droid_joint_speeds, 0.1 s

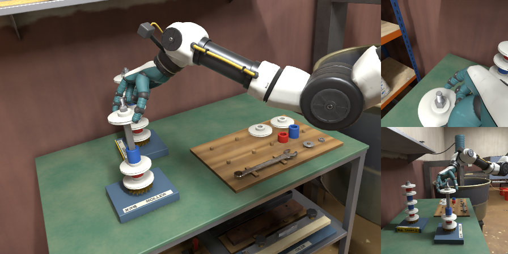R joints 47 0 67 16 -65 32, 715 -149 250, 20 58 -79, 94 -33 0, 51, tips 17 1 125, 15 89 125, 6 45 62, -10 43 56, -22 42 51. Torso joints 412. Base. Camera 244 372 544, 44 -77 -46, -89 -45 -10

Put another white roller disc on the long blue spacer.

[-0.11, 0.01, -0.36, 0.09, 0.45, -0.17, 0.63, 0.000, 0.000, 0.000, 0.000, 0.000, 0.000, 0.000, 0.000, 0.000, 0.000, 0.000, 0.000, 0.000, 0.000, 0.000, 0.000, 0.000, 0.000, 0.00]
